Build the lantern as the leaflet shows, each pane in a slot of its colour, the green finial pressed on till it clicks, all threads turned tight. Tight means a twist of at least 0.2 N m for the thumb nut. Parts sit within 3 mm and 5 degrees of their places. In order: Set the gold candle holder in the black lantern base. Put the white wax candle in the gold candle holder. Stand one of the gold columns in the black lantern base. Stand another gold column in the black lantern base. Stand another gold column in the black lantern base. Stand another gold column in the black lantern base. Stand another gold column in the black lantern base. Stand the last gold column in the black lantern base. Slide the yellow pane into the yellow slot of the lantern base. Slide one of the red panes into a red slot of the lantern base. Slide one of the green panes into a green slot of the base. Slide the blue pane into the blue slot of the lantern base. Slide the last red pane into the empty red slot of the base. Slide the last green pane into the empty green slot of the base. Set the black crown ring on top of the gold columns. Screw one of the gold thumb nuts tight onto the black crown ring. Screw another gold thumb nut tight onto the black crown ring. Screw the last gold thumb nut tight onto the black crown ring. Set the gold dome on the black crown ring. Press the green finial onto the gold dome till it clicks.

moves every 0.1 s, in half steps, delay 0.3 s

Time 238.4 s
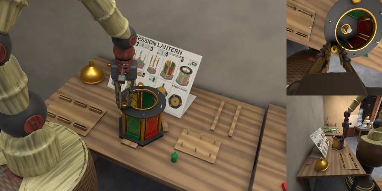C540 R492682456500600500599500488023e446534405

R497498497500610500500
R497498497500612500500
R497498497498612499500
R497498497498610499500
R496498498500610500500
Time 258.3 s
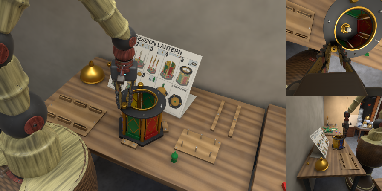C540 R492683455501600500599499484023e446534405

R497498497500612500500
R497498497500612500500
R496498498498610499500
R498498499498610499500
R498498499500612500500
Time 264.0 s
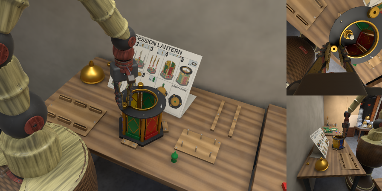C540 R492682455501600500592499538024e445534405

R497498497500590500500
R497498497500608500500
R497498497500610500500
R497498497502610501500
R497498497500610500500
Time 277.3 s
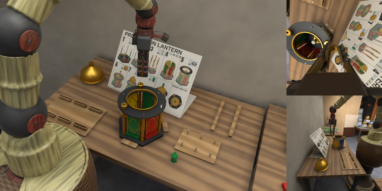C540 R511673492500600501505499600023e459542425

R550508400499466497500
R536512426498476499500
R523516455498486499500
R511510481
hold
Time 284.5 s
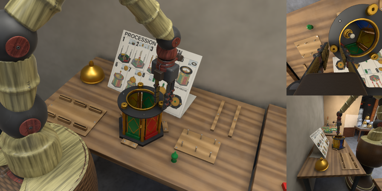C540 R529682459501600500424500565036e467542413

R498498499500382500500
R499496497500382500500
R499496497502380501500
R498496499502380501500
R498498499501382498500
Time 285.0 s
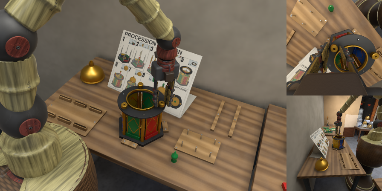C540 R529682459501600500410501457036e467542413

R498498499501382498500
R499496497500380500500
R499496497500380500500
R499498497501382498500
R498498499501382498500
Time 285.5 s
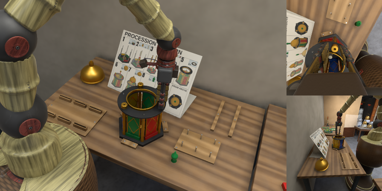C540 R529682459500600501499501400036e467542413

R498496499500382500500
R498496499500380500500
R499498497501380498500
R499498497501382498500
R498496499500382500500
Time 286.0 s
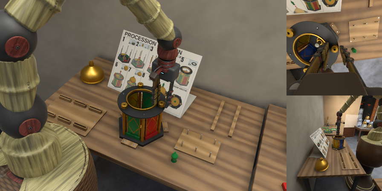C540 R529682459499600501590501456036e467542413

R498496499500382500500
R498496499501382498500
R496498498501380498500
R496496498501380498500
R499496497500382500464
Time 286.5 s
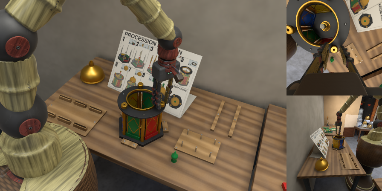C540 R529682459499600501579500562036e467542413

R501496498500382500500
R500498500500390500500
R498498499501430498500
hold
R496496498500496500500
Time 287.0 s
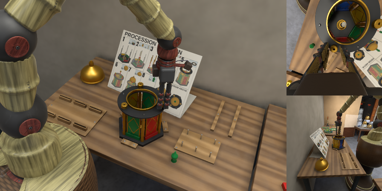C540 R529682458500600500490500599036e467542413

hold
hold
hold
R499496502500548500500
R499496502500594500500
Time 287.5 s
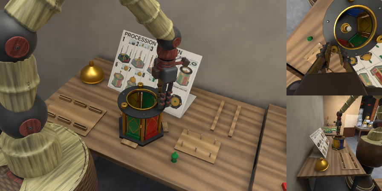C540 R529682458500600500459500591024e467542413

R497496501500610500500
R497496501500612500500
R497496501500614500500
R497496501500614500500
R497496501500614500500
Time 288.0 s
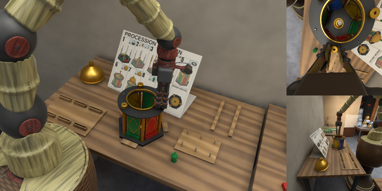C540 R529682458500600500512500599023e467542413

R497496501500612500500
R497496501500612500500
R497496501502614501500
R497496501502614501500
R497496501500612500500
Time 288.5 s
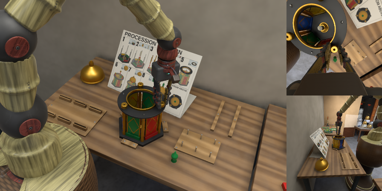C540 R529683458500600500592500539023e467542413

R497496501502612501500
R497496501502614501500
R497496501502614501500
R497496501502612501500
R497496501502612501500
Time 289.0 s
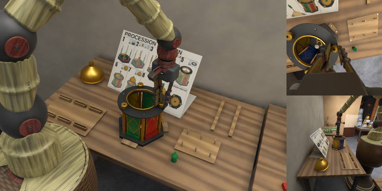C540 R529683458500600501573500432023e467542413

R497496501502612501500
R497496501502612501500
R497496501502612501500
R497496501502614501500
R497496501502614501500
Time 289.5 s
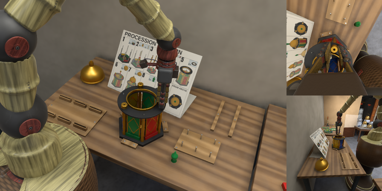C540 R529683458501600501478501402023e467542413

R497496501502612501500
R497496501502612501500
R497496501502612501500
R497496501502612501513
R497496501502614501500
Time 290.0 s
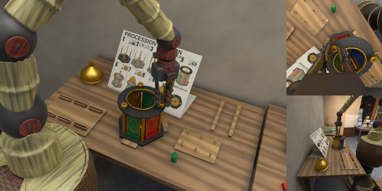C540 R529683458501600500405501470023e467542413

R497496501502606501500
R497496501502566501500
R499496502500524500500
hold
R498496499
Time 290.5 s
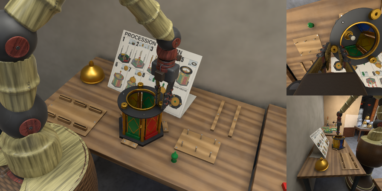C540 R529683458501600500422500563023e467542413

R496496498502500501500
hold
hold
hold
R499498497500450500500
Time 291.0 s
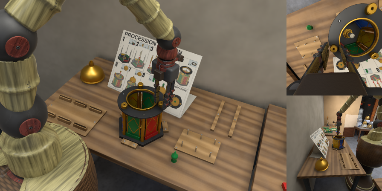C540 R529682459500600500425500566036e467542413

R499498497501400498500
R498496499501382498500
R498496499500382500500
R498496499500382500500
R501496498500380500500
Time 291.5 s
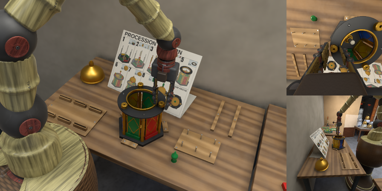C540 R529683458501600501403500524036e467542413

R499496497501380498500
R498496499501382498500
R498498499500382500500
R498496499500380500500
R499498497500380500500
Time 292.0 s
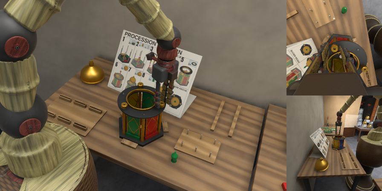C540 R529682459501600501436501423036e466542413

R499496497500382500500
R499496497500382500500
R498496499501380498500
R498498499501380498500
R498498499500382500500
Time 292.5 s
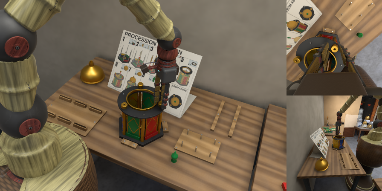C540 R529682459500600501541501409036e467542413

R498496499500382500500
R499496497500380500500
R499498497501380498500
R498498499501382498500
R496496498500382500500
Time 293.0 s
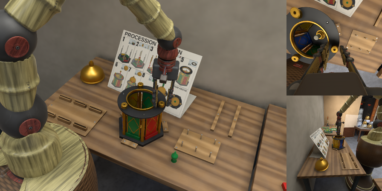C540 R529682459500600501600501498036e467542413

R498496499500380500500
R498496499501380498500
R498498499501382498464
R499496497500382500500
R499496497500390500500
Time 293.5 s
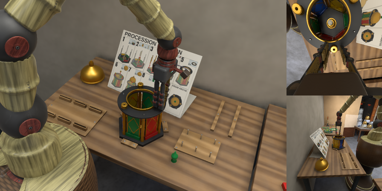C540 R529682459500600500545500589036e467542413

R498496499500430500500
hold
hold
hold
hold
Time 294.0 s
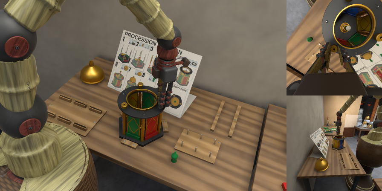C540 R529682458500600500461500592024e467542413

hold
R498498499500546500500
R498498499500592500500
R498498499500610500500
R498498499500610500500
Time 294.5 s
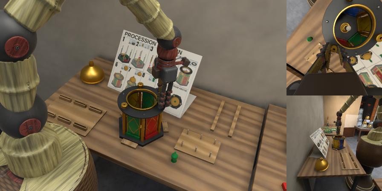C540 R529682458500600500461500592023e467542413

R498498499500610500500
R496498498500610500500
R496498500500612500500
R496498500500612500500
R496498500500610500500
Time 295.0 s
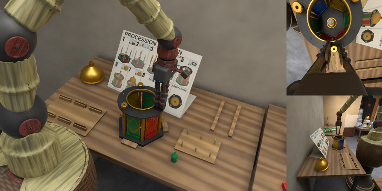C540 R529682458500600500562500579023e467542413

R496498500500610500500
R496498500502610501500
R497498501502612501500
R497498501501612503500
R497498503501610503500
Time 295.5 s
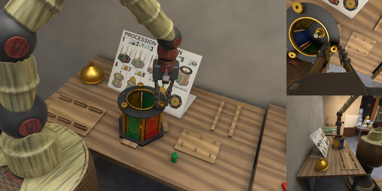C540 R529682458500600501599500486023e467542413

R497498503502610501500
R497498503502610501500
R497498503502612501500
R497498503502612501500
R497498503502610501500
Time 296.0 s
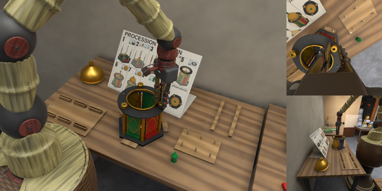C540 R529682458500600501538501407023e467542413

R498498504502610501500
R499498502502610501500
R499498502502612501500
R499498502502612501500
R499498502500610500500
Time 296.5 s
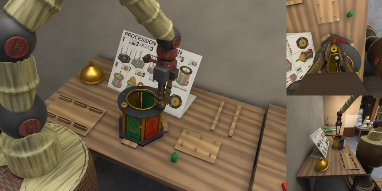C540 R529682458501600501447501415023e466542413

R499498502500610500500
R499498502500612500513
R499498502500612500500
R500498500500602500500
R498496499502564501500
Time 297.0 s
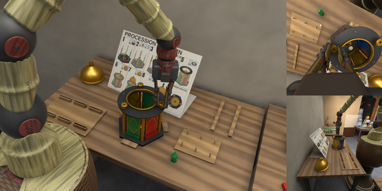C540 R529682458501600500401501513023e467542413

R498496499
hold
hold
hold
hold
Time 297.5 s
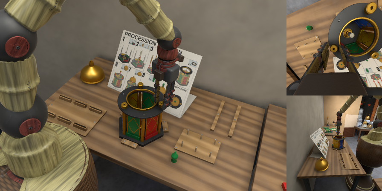C540 R529682459500600501426499567036e467542413

R499498497500450500500
R499498497501400498500
R498496499501384498500
R496496498501382498500
R498496499500380500500
R498496499500380500500
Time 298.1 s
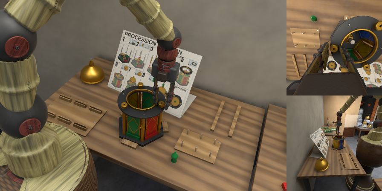C540 R529683459500600501403500525036e467542413

R500496500501382498500
R499498497501382498500
R499496497500380500500
R498496499500380500500
R498496499501382498500
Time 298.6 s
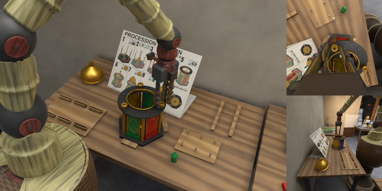C540 R529682459501600501435501424036e466542413

R499498497501382498500
R499496497500380500500
R498496499500380500500
R498498499500382500500
R498498499501382498500
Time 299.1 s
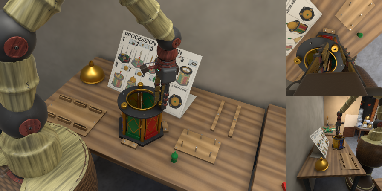C540 R529682459500600502530501405036e466542413

R499496497501380498500
R497496497500380500500
R498498499500382500500
R498498499501382498500
R498496499501380498500
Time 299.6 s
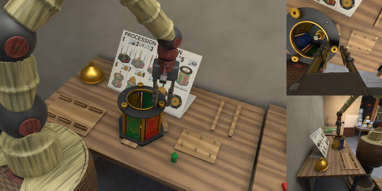C540 R529682459500600501600500497036e467542413

R496496498501380498500
R498496499500382500500
R499498497500382500464
R499498497501380498500
R498496499501388498500
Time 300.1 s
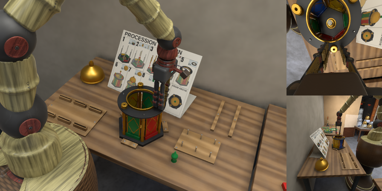C540 R529682459500600501546500589036e466542413

R498496499500430500500
hold
hold
hold
hold
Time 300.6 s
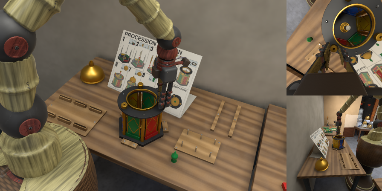C540 R529682458500600500461500592024e466542413

hold
R498496499500546500500
R498498499500592500500
R498498499500610500500
R498496499500610500500
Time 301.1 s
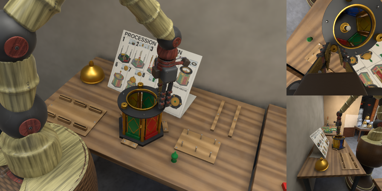C540 R529682458500600500465500594023e467542413

R498496499500610500500
R496498498500612500500
R496498500500612500500
R496498500499610502500
R496498500499610502500
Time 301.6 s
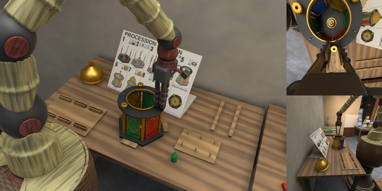C540 R529682458500600501562500578023e467542413

R496496500500610500500
R496496500501610503500
R496498500501612503500
R497498501502612501500
R497498503502610501500
